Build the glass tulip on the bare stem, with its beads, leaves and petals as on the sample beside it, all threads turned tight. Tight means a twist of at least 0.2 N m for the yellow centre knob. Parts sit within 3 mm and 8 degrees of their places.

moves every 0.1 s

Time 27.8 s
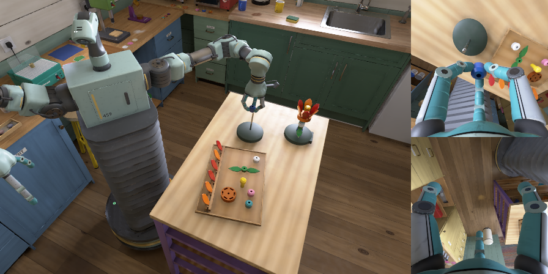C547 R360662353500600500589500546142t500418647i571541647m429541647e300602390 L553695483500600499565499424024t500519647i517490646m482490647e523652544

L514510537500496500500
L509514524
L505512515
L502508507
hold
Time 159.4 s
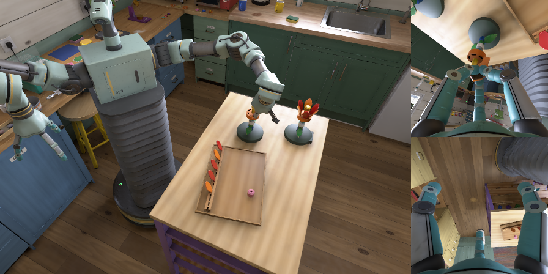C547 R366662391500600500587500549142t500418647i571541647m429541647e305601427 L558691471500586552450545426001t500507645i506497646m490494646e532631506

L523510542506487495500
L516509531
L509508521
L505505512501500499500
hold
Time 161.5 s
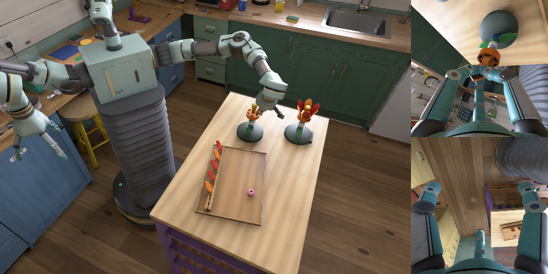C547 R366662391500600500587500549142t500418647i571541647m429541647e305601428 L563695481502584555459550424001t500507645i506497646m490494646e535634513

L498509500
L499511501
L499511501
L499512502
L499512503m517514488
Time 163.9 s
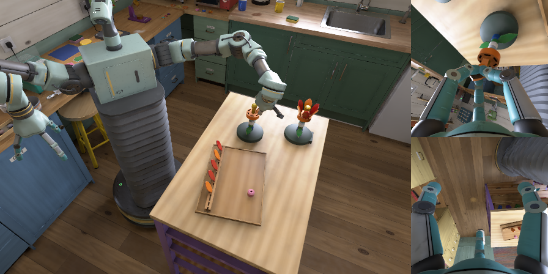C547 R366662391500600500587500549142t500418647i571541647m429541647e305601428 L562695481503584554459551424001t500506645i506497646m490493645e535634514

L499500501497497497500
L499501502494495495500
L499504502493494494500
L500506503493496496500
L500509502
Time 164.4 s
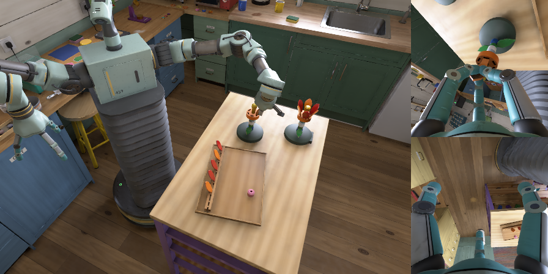C547 R366662392500600500587500549142t500418647i571541647m429541647e305601428 L562696481505587549466547419001t500506645i506497646m490493645e536635518

L500511502498499499500
L499511501
L499511501
hold
L499504501
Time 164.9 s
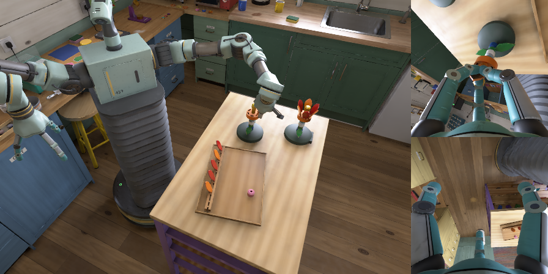C547 R366662391500600500587500549142t500418647i571541647m429541647e305601427 L563701481505588548466547418001t500506645i506497646m490493645e537638519

hold
hold
hold
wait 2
Lt500493496i490505494m509507495
Lt500501500i499500500m501500500
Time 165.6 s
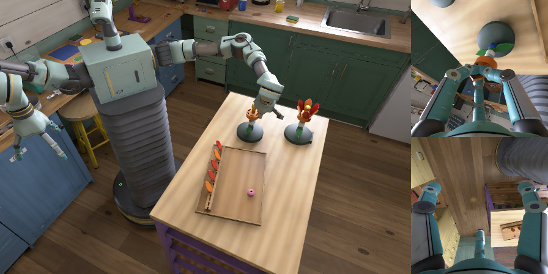C547 R366662391500600500587500549142t500418647i571541647m429541647e305601427 L563701481505588548466547418002t500507645i506497646m490493646e537639519

Lt500502500i501499500m499499500
Lt500503500i502499500m498499500
Lt500503499i503498499m497499499
Lt500506500i507496500m494498500
Lt500507500i507495500m494498500
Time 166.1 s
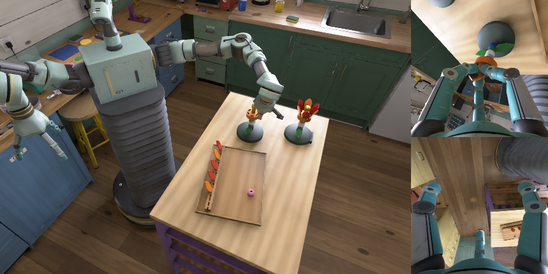C547 R366662391500600500587500549142t500418647i571541647m429541647e305601427 L563701481505588548466547418013t500513645i511495646m485490646e537639519

Lt500506501i505496501m496499501
Lm500501501
Lm502502501
hold
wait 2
L499493498
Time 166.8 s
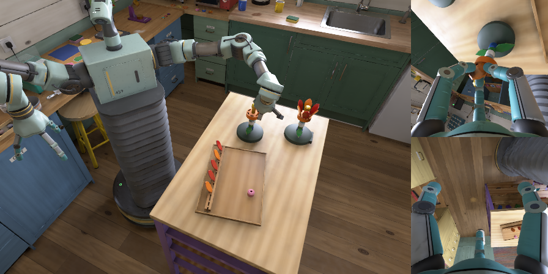C547 R366662391500600500587500549142t500418647i571541647m429541647e305601427 L563701481505588548466547418019t500517646i515492646m485491647e537639519

L498487494t500504500i503498500m497498499
L495475487
L489467480499503501500i503498500m497499500
L478467470498511503500
L466473461496521506500e491487477
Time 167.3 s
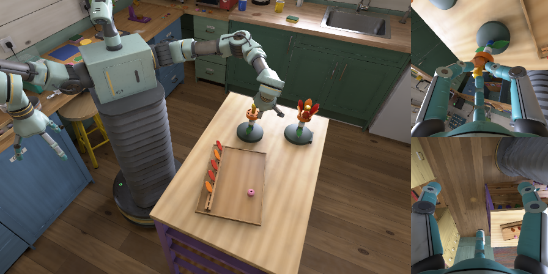C547 R366662391500600500587500549142t500418647i571541647m429541647e305601427 L560693475505588547464546419026t500521646i518490646m482490646e535633515

L456486455495535510500e492493478
L450497452494547513500e494500479
L447507452494557514500
L445513452495562513500
L445519453496564511500
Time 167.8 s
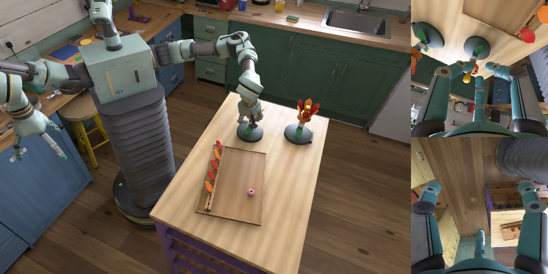C547 R366662391500600500587500549142t500418647i571541647m429541647e305601427 L543692457516592535418532452026t500521646i518490646m482490647e532632507

L445522454498565509500
L446525455500566507500
L446527455501566505500
L447529456503566502500e487514464
L448531457504566499500
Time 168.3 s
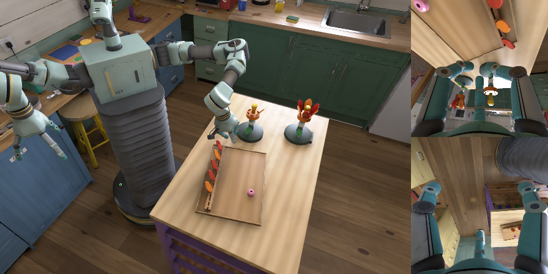C547 R366662391500600500587500549142t500418647i571541647m429541647e305601428 L525700440529594516406524525026t500521646i518490646m482490647e529635496

L449533458506565496500
L451534459507562494500
L455535462507553493500
L460534466506541494500
L468532473504528495500
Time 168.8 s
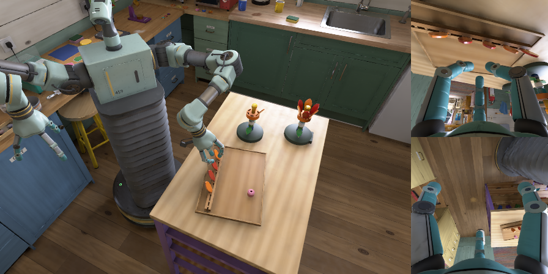C547 R366662391500600500587500549142t500418647i571541647m429541647e305601428 L505715422540591495460522589026t500521646i518490646m482490647e520639480

L476528479502518497500
L484522485
L490516491
L495509496500502500500
hold
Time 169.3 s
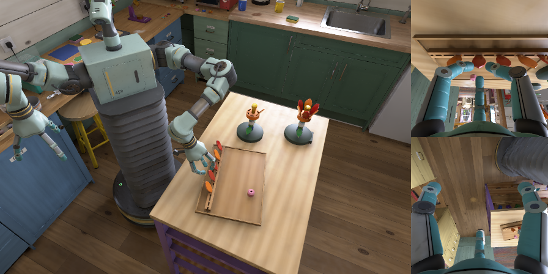C547 R366662391500600500587500549142t500418647i571541647m429541647e305601428 L498723416542591491475521594026t500521646i518490646m482490647e515644473

hold
hold
L500499501
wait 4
L501499502
L502499502
hold
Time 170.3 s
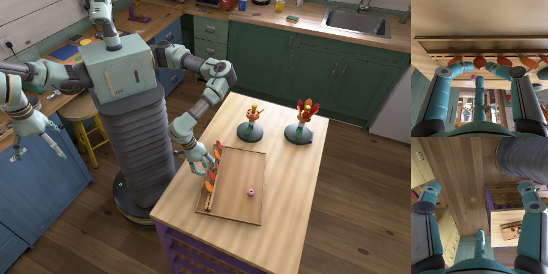C547 R366662391500600500587500549142t500418647i571541647m429541647e305601428 L498724415541591491475521595026t500521646i518490646m482490647e514645473

hold
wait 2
L501503502
L503507502
L506514501
L508517500e503518501
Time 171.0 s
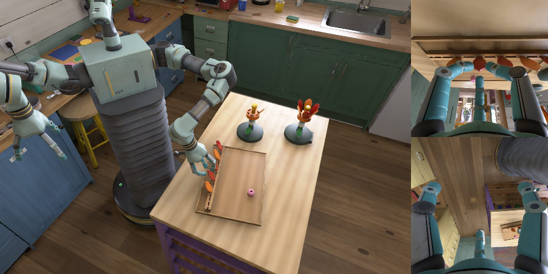C547 R366662391500600500587500549142t500418647i571541647m429541647e305601428 L499725415541591490476521595026t500521646i518490646m482490647e515646473

L509518500
L508515500
hold
L503504501
hold
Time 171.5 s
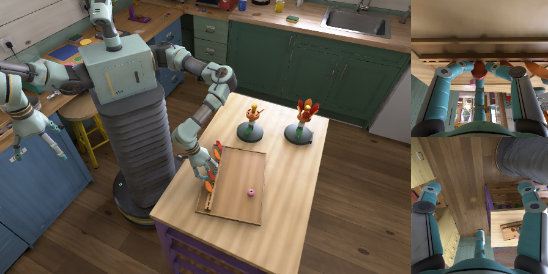C547 R366662391500600500587500549142t500418647i571541647m429541647e305602428 L501731415541591491475521595026t500521646i518490646m482490647e516651473

Lt500497500i497502500m504502500
Lt500496500i496502500
Li496502500m505502500
Lt500496500i496502500m505503500
Lt500496500i496502500m505503500
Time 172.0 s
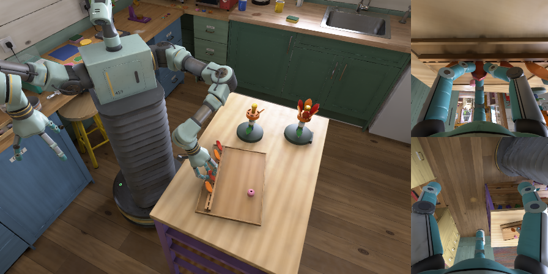C547 R366662391500600500587500549142t500418647i571541647m429541647e305602428 L502732415541591491476521595017t500517646i514492647m486492647e516651473

Lt500496500i496502500m505503500
Lt500496501i496503500m505503500
Lt500496501i496503500m501501500
Lt500495500i499500500
Lt500493499i500499499
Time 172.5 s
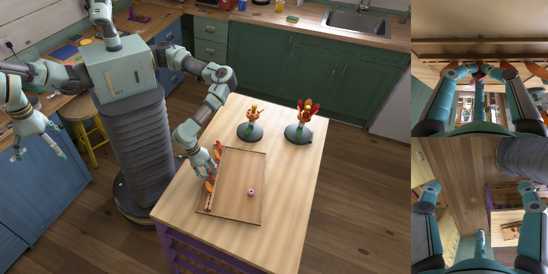C547 R366662391500600500587500549142t500418647i571541647m429541647e305602428 L501731415541591491475521595009t500512648i511495647m489494648e516651473

Lt500493499
Lt500494497i491505496m510506495
Lt500490493i484509491m518512488
Lt500486490i479512486m524515482
Li482508489m523515483
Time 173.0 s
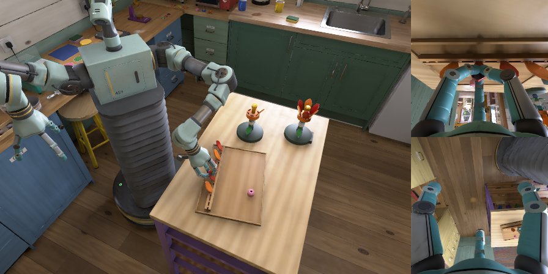C547 R366662391500600500587500549142t500418647i571541647m429541647e305602428 L502732415541591491475521595001t500508646i506498644m490494647e516651473

Li483507490
Lm521514486
Li483506490
hold
hold
L500492502
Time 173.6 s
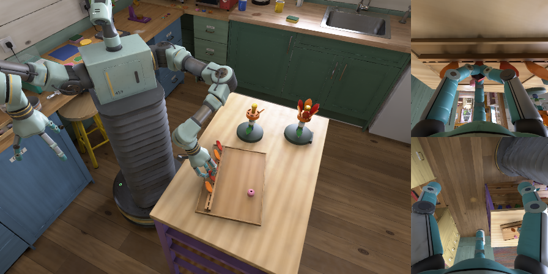C547 R366662391500600500587500549142t500418647i571541647m429541647e305602428 L502732415542590490476521595001t500507646i506498645m490494647e516651473

L500483502
L501469504500499500500t499486492i483505489m521515484
L504456507500498501500
L511446515499493502500
L520440525499486503500
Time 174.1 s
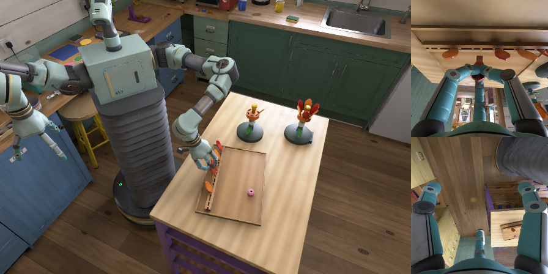C547 R366662391500600500587500549142t500418647i571541647m429541647e305602428 L503718417541591491472521594001t500507646i506498645m490494647e517643476

L529441536499476505500t499487492i482504489
L536445544500467506500
L540451550501461506500e520477540
L543456553501458505500
L544461556502457503500t499487492i482503489m521516484
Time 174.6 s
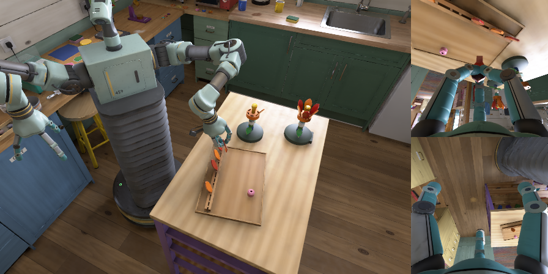C547 R366662391500600500587500549142t500418647i571541647m429541647e305601428 L517699434534594508433518572001t500508646i506498645m490494647e525631491

L546466558502457501500
L547470560503457500500t499487493i482503490
L548474561504457498500t500486491i483509488m522512485
L548479562505457496500
L548485562506457495500
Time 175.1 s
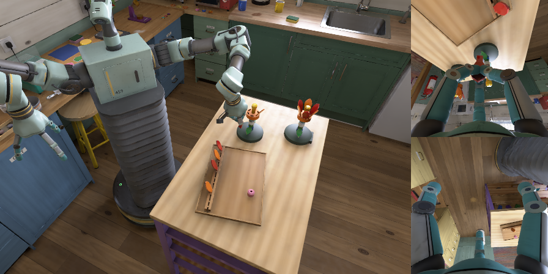C547 R366662391500600500587500549142t500418647i571541647m429541647e305601427 L535689457525592529405517525001t500508645i506498644m490494647e530626508

L546493560506462494500
L542501557505468494500e510507532
L535510549504477495500m521513485
L526515540503485497500
L518516528502492498500
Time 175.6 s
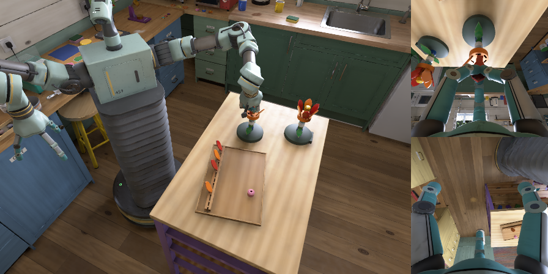C547 R366662392500600500587500549142t500418647i571541647m429541647e305601427 L550691477517589542403522491001t500508645i506498644m491494647e534627521

L511514519501496499500
hold
hold
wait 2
L499499501
hold
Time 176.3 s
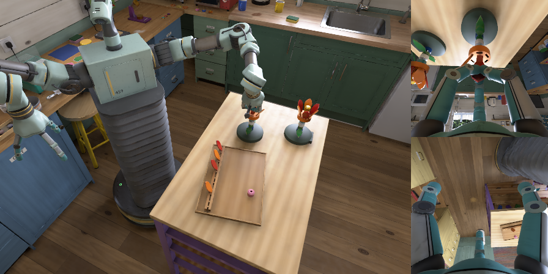C547 R366662391500600500587500549142t500418647i571541647m429541647e305601427 L552694480516589543403523489001t500508645i506498644m491494647e535630524

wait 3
L498499501
hold
Lm521514485
hold
hold
L498500501500501497500
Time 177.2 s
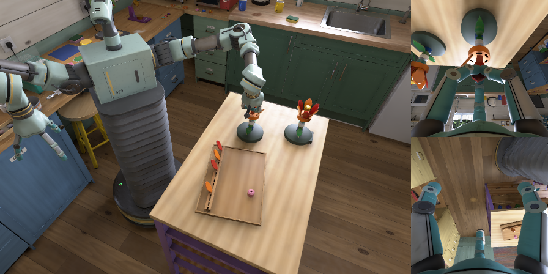C547 R366662391500600500587500549142t500418647i571541647m429541647e305601427 L551694480516589543403523489001t500508645i506499644m490494647e535630524

L497503501499503495500
L496505502499503493500
L496507502499503494500
L498507502
L499507502500501498500
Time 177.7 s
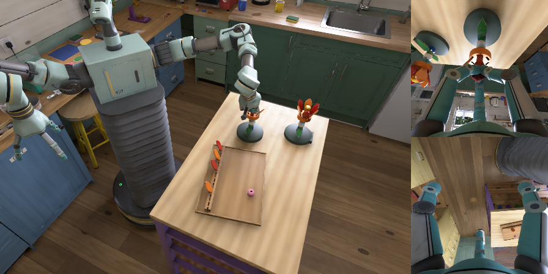C547 R366662391500600500587500549142t500418647i571541647m429541647e305601427 L551697480524588542405530492001t500508645i506499644m490494647e536631525

L499505501
hold
L499500501
hold
hold
Lm520515485
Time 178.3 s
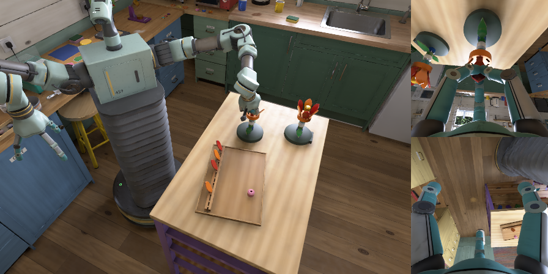C547 R366662391500600500587500549142t500418647i571541647m429541647e305601427 L551698480525588542405530493001t500508645i506499644m490494647e536632525

hold
hold
L500502501
L500505501501499500500
L501507501501498500500
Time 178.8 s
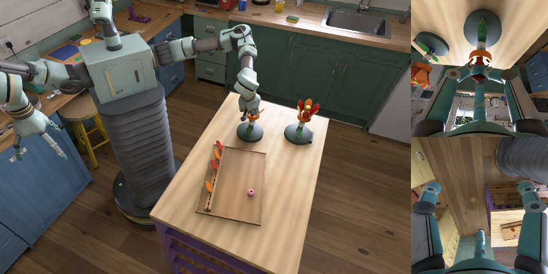C547 R366662391500600500587500549142t500418647i571541647m429541647e305601427 L551698480524588542405530492001t500508646i506499644m490495647e536632525

L500508500501498500500
L500506500501498500500
hold
hold
hold
